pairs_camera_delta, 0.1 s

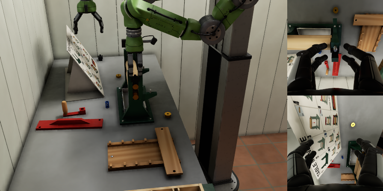R -277 -333 1565, 1 87 49, 99 -7 9, 112, tips 18 -64 147, 18 64 147, -18 64 147, -18 -64 147. L -36 -103 1267, 1 88 48, 10 47 -87, 42, tips 19 29 146, 18 -29 146, -18 -29 146, -18 28 147. Base. Camera 763, -1 -87 -49

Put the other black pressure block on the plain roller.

R: position x=+0 y=+0 z=+0 rotation rx=+0.0 ry=+0.0 rz=+0.1 thumb thumb_x=+0 thumb_y=+0 thumb_z=+0 index index_x=+0 index_y=+0 index_z=+0 middle middle_x=+0 middle_y=+0 middle_z=+0 ring ring_x=+0 ring_y=+0 ring_z=+0 | L: position x=-6 y=-36 z=-26 rotation rx=+0.0 ry=+0.1 rz=-0.2 grip=-1 thumb thumb_x=+0 thumb_y=+0 thumb_z=+0 index index_x=+0 index_y=+0 index_z=+0 middle middle_x=+0 middle_y=+0 middle_z=+0
